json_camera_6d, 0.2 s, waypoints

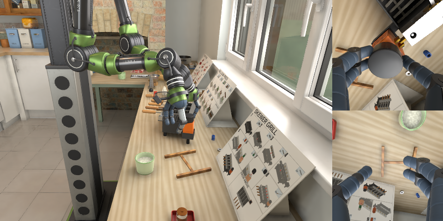R 31 54 850, -5 89 46, -46 -43 78, 49, tips 0 -34 145, 12 33 146, -12 32 146. L 115 31 1152, -3 92 39, 86 -18 48, 42, tips 0 28 144, 12 -30 146, -12 -31 146. Base. Camera 1371, 1 -92 -39
{"right": {"position": [0.031, 0.054, 0.850], "rotation": [-0.886, 0.170, -0.432, -0.461, -0.431, 0.776], "gripper": 0.049, "thumb": [0.000, -0.034, 0.145], "index": [0.012, 0.033, 0.146], "middle": [-0.012, 0.032, 0.146]}, "left": {"position": [0.115, 0.031, 1.152], "rotation": [-0.509, -0.351, 0.786, 0.860, -0.181, 0.476], "gripper": 0.042, "thumb": [0.000, 0.028, 0.144], "index": [0.012, -0.030, 0.146], "middle": [-0.012, -0.031, 0.146]}, "base": [0.000, 0.000, 0.000]}

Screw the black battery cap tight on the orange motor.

{"right": {"position": [0.031, 0.054, 0.850], "rotation": [-0.886, 0.170, -0.432, -0.461, -0.431, 0.776], "gripper": 0.049, "thumb": [0.000, -0.034, 0.145], "index": [0.012, 0.032, 0.146], "middle": [-0.012, 0.033, 0.146]}, "left": {"position": [0.115, 0.031, 1.152], "rotation": [0.085, -0.390, 0.917, 0.996, 0.047, -0.072], "gripper": 0.027, "thumb": [0.000, 0.004, 0.136], "index": [0.012, -0.007, 0.140], "middle": [-0.012, -0.009, 0.140]}, "base": [0.000, 0.000, 0.000]}
